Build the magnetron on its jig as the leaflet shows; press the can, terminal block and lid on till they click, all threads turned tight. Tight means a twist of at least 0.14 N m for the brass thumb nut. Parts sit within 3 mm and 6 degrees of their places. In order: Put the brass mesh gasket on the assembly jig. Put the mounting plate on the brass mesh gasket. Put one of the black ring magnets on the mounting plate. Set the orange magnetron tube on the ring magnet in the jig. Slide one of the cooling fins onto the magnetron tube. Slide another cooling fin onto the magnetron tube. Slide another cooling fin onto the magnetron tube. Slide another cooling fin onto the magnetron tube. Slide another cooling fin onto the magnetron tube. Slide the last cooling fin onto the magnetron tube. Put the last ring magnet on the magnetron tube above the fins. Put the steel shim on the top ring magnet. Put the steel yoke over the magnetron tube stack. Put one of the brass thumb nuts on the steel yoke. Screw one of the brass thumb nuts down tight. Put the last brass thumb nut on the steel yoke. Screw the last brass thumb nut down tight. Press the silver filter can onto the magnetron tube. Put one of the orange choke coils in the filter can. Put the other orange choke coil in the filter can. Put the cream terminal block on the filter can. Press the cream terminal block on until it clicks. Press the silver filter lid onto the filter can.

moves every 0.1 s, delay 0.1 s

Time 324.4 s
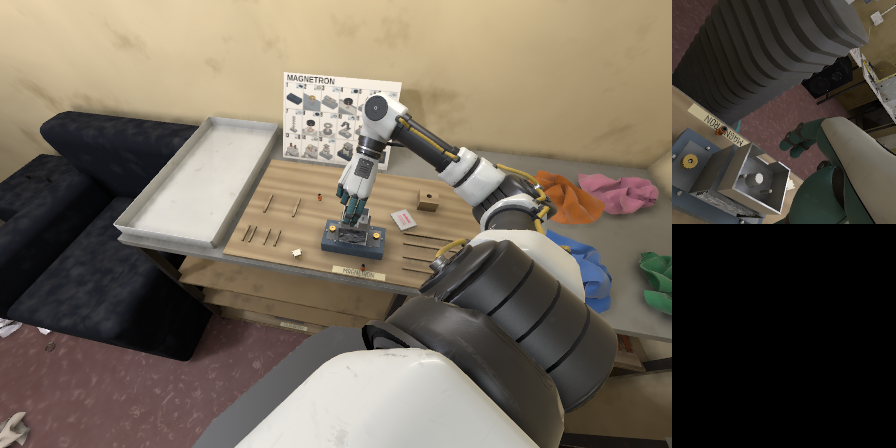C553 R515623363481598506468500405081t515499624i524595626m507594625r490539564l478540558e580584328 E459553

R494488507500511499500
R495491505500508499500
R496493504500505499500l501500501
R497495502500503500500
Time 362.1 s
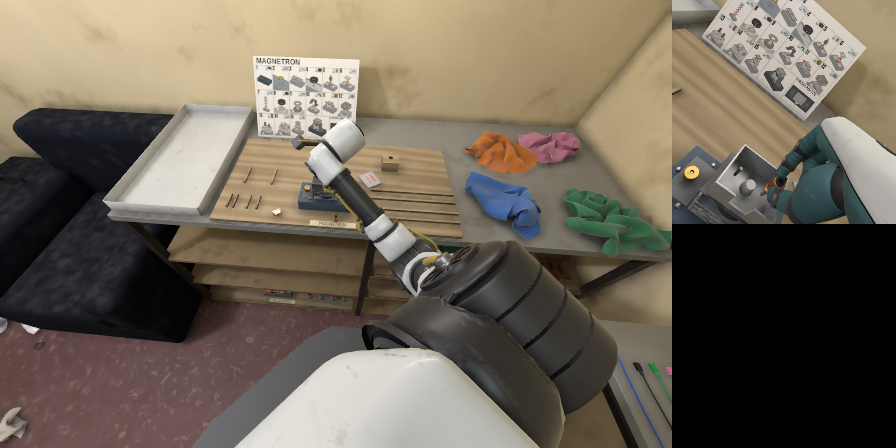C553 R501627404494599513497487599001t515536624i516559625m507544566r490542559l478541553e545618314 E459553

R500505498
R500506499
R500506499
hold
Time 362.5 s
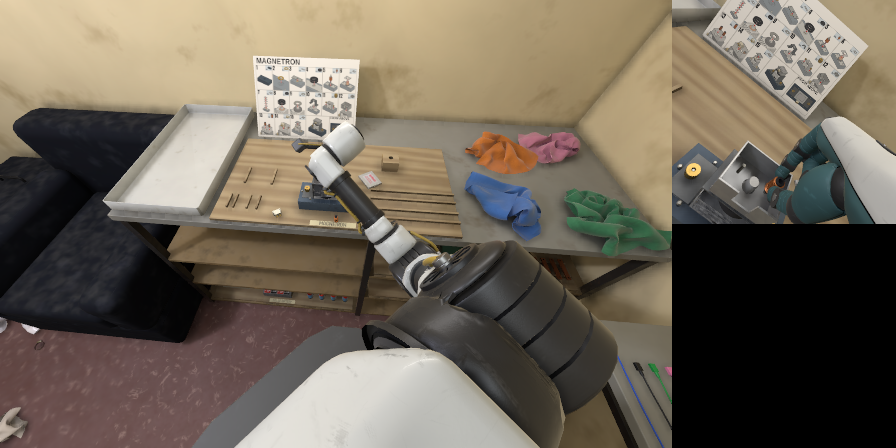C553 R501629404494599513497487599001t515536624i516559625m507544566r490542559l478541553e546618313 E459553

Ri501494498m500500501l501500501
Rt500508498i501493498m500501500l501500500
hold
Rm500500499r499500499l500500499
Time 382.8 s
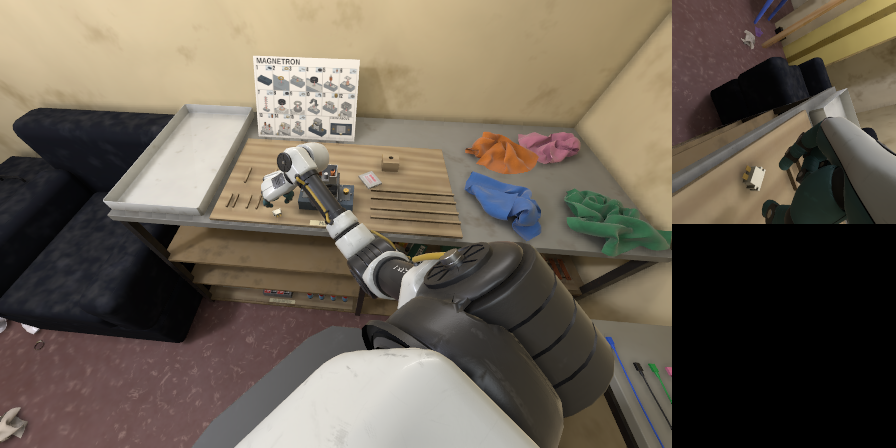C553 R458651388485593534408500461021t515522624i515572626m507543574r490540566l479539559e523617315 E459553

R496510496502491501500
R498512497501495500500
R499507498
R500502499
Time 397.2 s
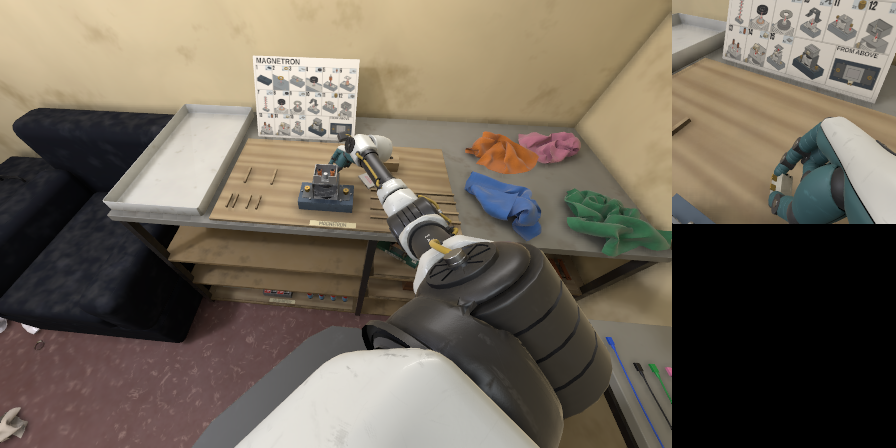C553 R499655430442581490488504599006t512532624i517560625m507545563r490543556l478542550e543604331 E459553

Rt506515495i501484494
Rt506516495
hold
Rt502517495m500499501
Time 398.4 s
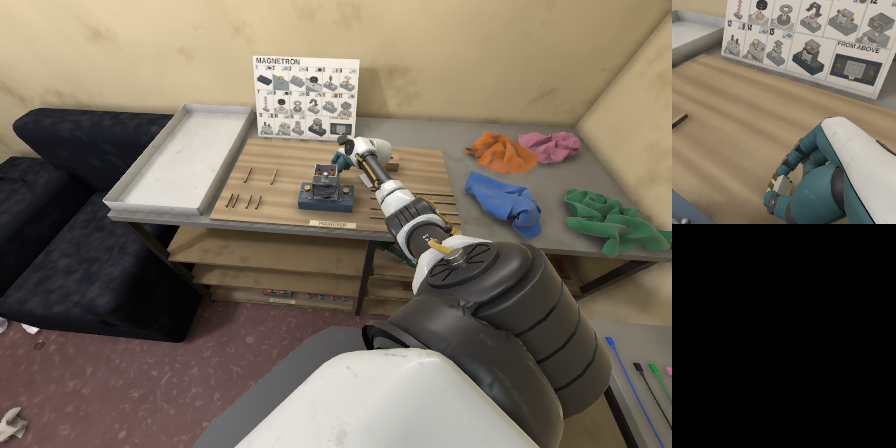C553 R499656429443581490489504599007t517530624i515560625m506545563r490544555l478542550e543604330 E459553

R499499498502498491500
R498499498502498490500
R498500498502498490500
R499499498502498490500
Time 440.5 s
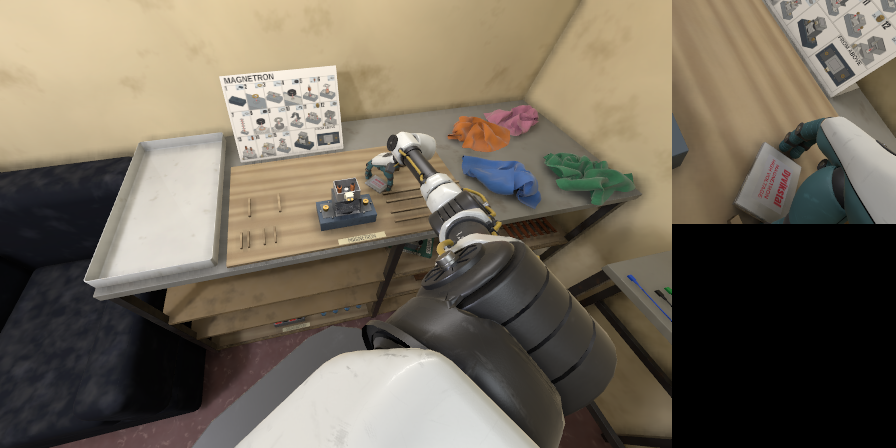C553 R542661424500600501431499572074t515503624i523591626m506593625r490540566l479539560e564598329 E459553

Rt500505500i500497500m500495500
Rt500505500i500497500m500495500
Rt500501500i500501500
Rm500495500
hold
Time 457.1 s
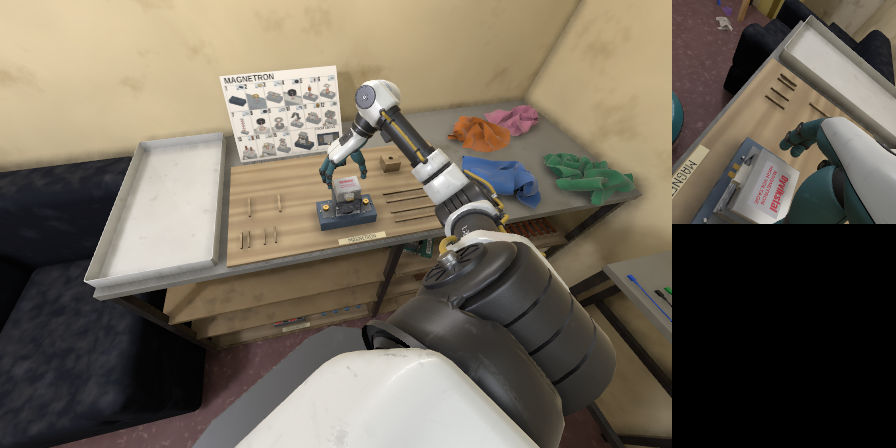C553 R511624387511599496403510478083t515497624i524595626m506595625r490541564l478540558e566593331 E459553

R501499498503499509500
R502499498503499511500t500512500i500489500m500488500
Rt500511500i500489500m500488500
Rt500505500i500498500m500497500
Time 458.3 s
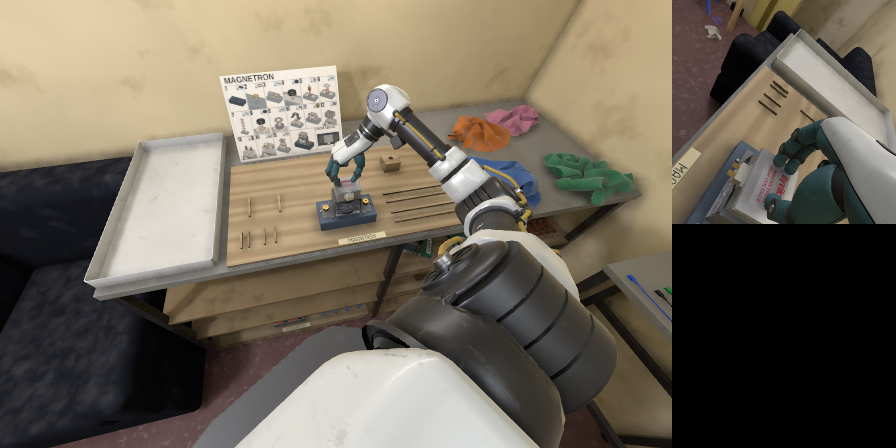C553 R511625387500600499403500477036t515522625i524573625m506573625r490539566l479539560e574589329 E459553

R500499498
hold
R500499499
R500500499
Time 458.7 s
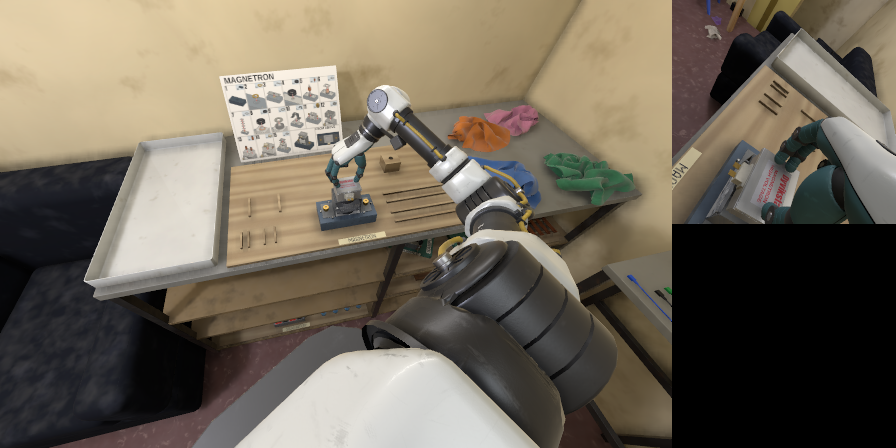C553 R511625387500600499403500477040t515519624i523574625m506574625r490540566l478539560e574589329 E459553

R500502499
R500504499
R500506499
R500509499m500501500
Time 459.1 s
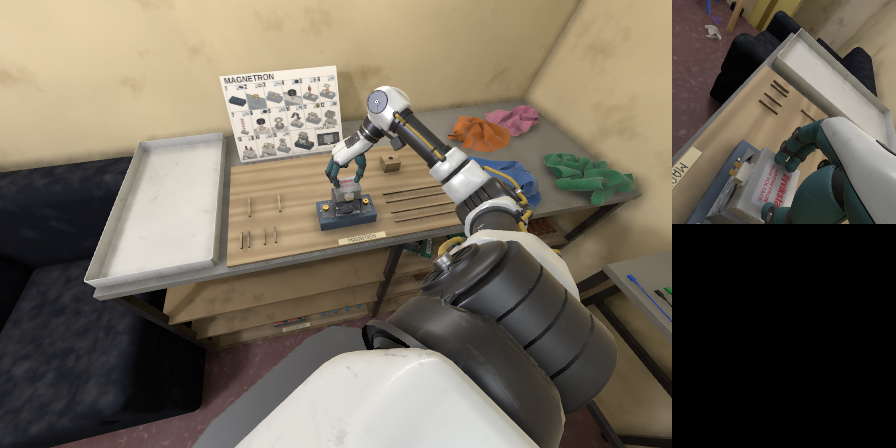C553 R511625388500600500403500477040t515519624i523574625m506574625r490540566l478539560e574589329 E459553

R500512499
R500513499
R500515499
R500516499
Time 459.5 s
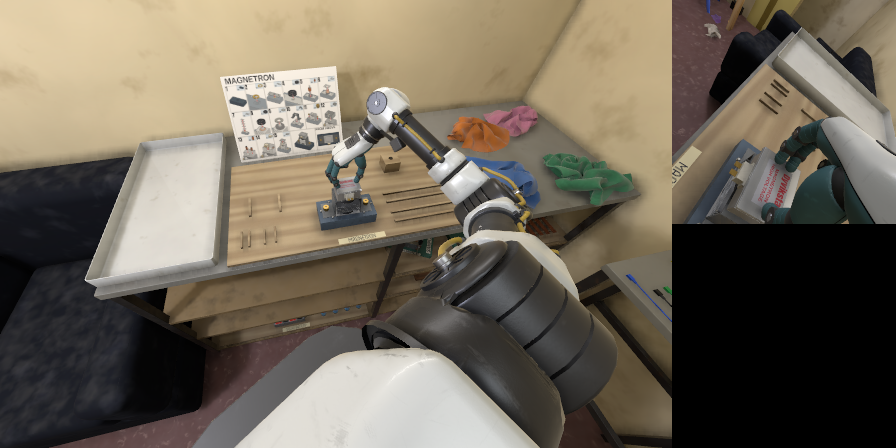C553 R511626388500600500403500477040t515519624i523575625m506574625r490540566l478539560e574590330 E459553

R500517500t501507500i500498500m500497500r500500499l500500499
Rt501514498i500494500m500494499r500500497l501500497
Rt502520496i499491499m500491498
Rr500500497
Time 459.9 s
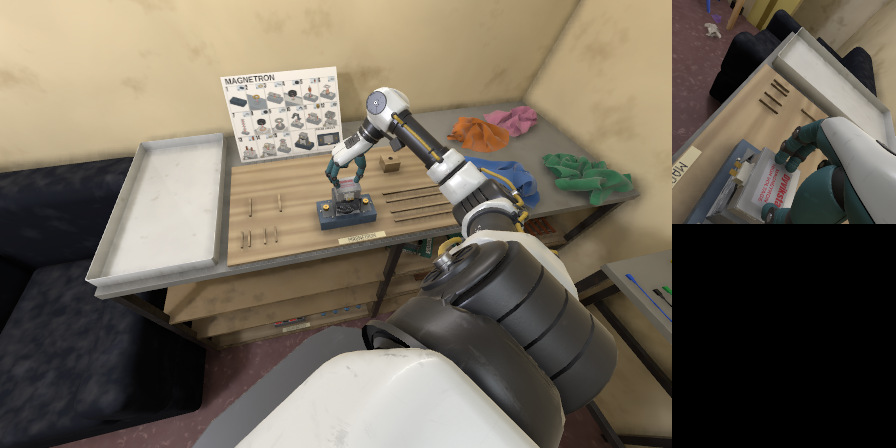C553 R511626389500600500403500477038t515519624i523575625m506571624r490540564l479539558e573590331 E459553

Rt501516497i500492499m500498499r500500497l501501497
R500515499t501507499i500494500m500503501
R502510500t500497502i500497501m500505502r500500497
R502506499t500494502i500498501m500505501r500500497l500500498
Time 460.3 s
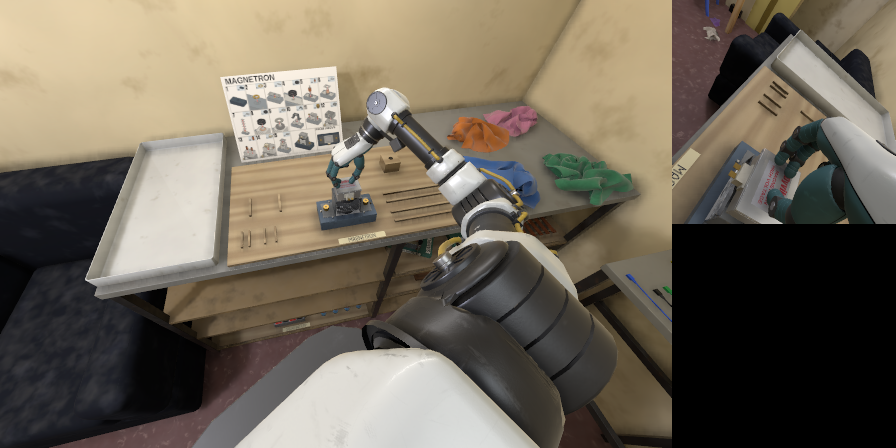C553 R511626389498600499403498477023t516532621i524573624m506568623r490540561l479540555e574590330 E459553

R502502499t499492502i500499501m500504501r500501498
R502499499t499491502i500500501l500501499
R501496499r499502501l500501501
R500494499t500494501m500501500r499501502l500500502
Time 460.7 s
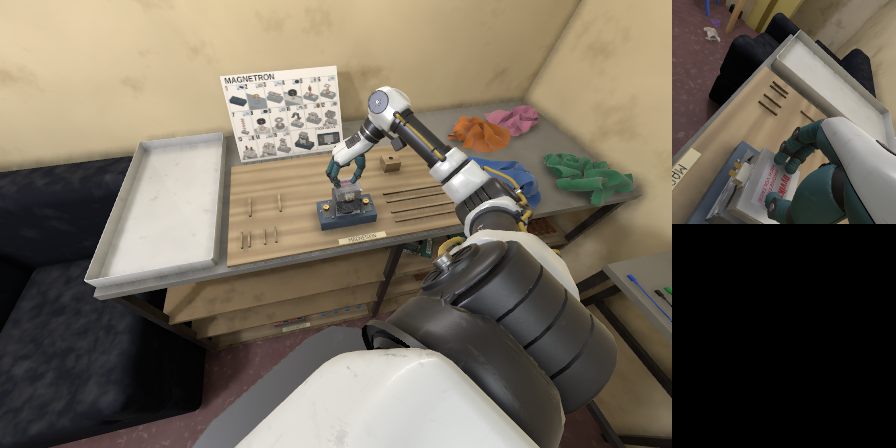C553 R511625387499600499403499477032t515526623i524574626m506572625r490541559l479540553e575589329 E459553

R499492498r500500503
R499493498t500495501i500501500m500502501r500500504l500499503
Rl500500503
Rr500501503
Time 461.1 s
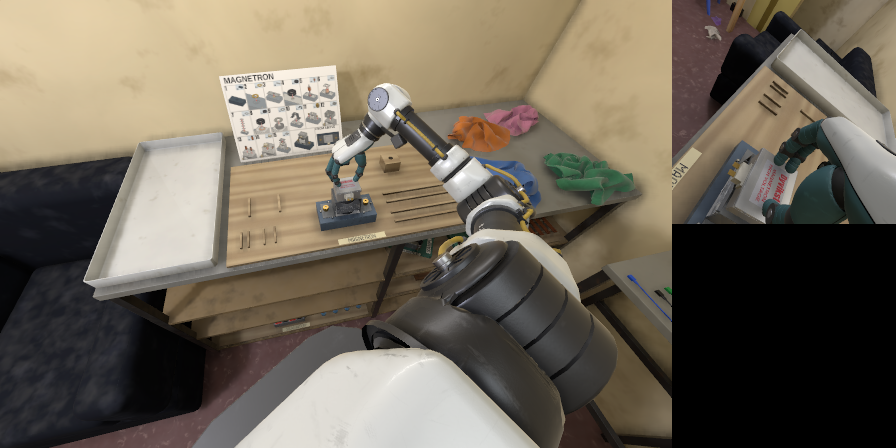C553 R511624387500600499403500477038t515521624i524573626m506573625r490541563l478540556e575588329 E459553

Rt500499500i500501500r500500502l500500502
hold
R499497499t500496500i500505500m500505500r500499501
R499489499t500484500i500516500m500517500r500499501
R499478498t500483500i500517500m500517500l501499501
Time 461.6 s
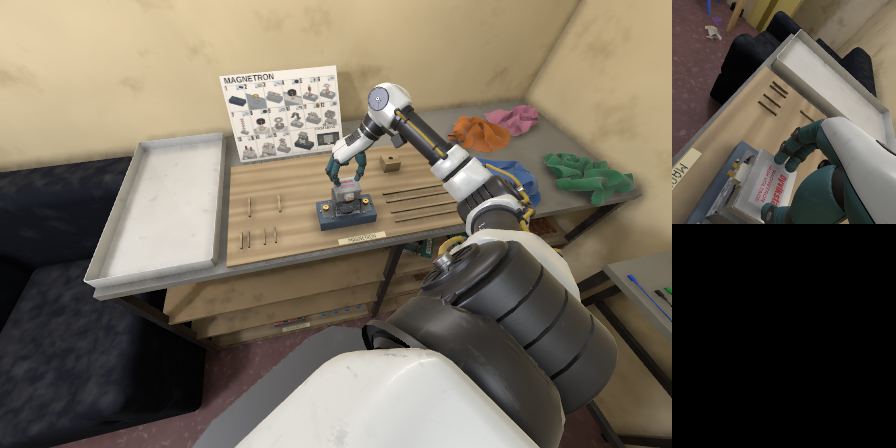C553 R511623387500600499403500477044t515517625i524577626m506577626r490541565l478540559e575588329 E459553

R499469494
R499465489
R499468485
R500473483
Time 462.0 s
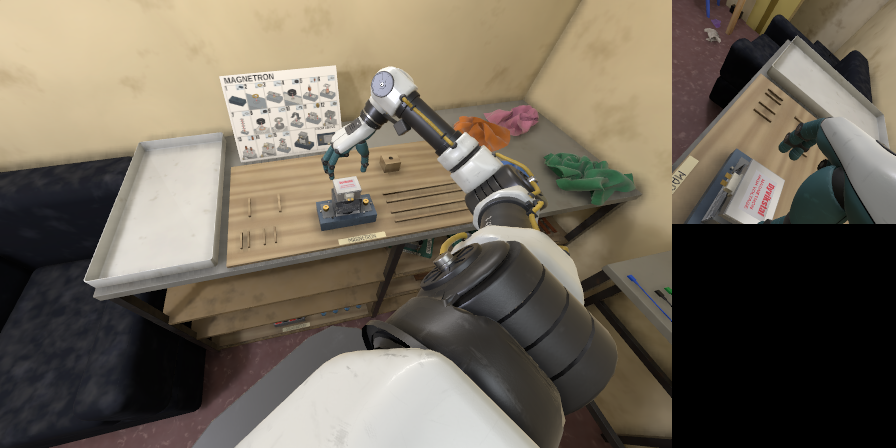C553 R511612385500600500403500477075t515502625i524592626m506592626r490540566l479539560e580579330 E459553

R499481485
R499487489
R499493494
R499496497
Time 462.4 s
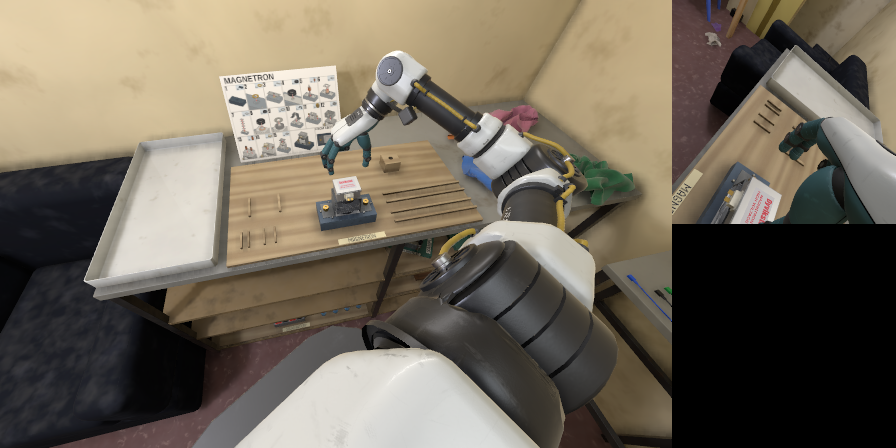C553 R511605380500600500403500477076t515501625i524592626m506592626r490540566l479539560e585571330 E459553

R499498499
hold
hold
hold
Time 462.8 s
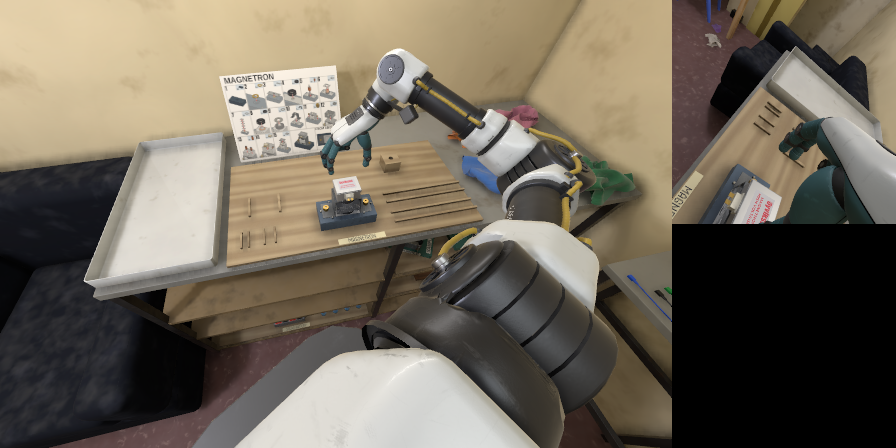C553 R511605380500600499403500477076t515501625i524592626m506592626r490540566l479539560e585570330 E459553

hold
hold
hold
hold
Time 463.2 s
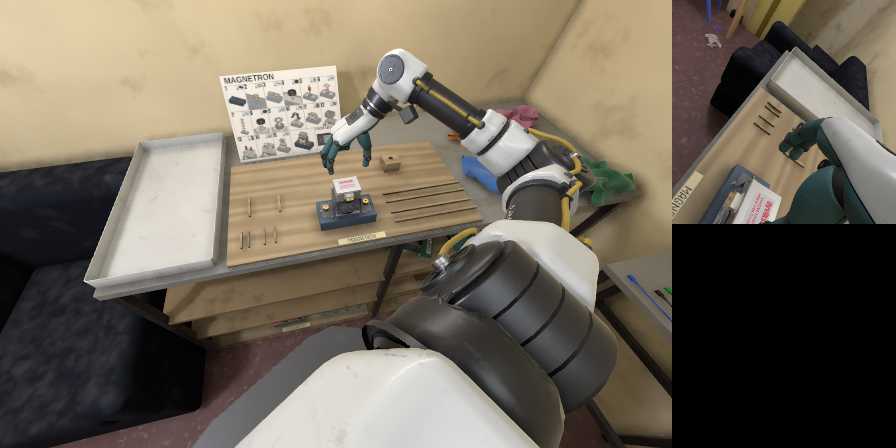C553 R511605380500600499403500477076t515501625i524592626m506592626r490540566l479539560e585570330 E459553

hold
hold
hold
hold
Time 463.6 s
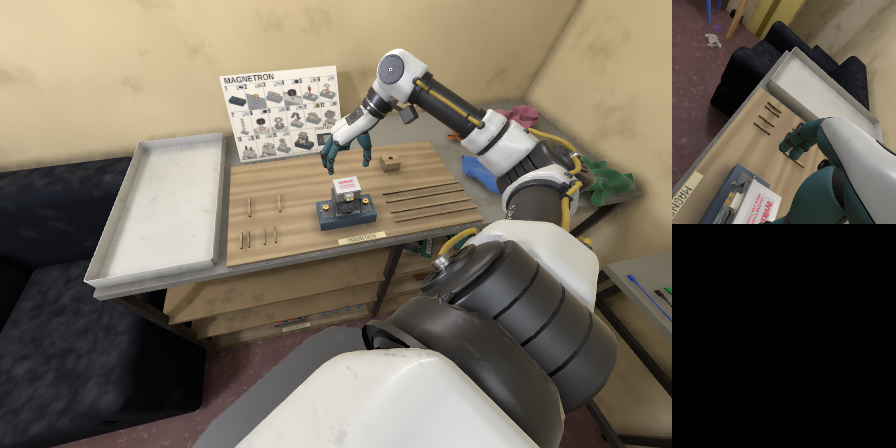C553 R511605380500600499403500477076t515501625i524592626m506592626r490540566l479539560e585570330 E459553

done
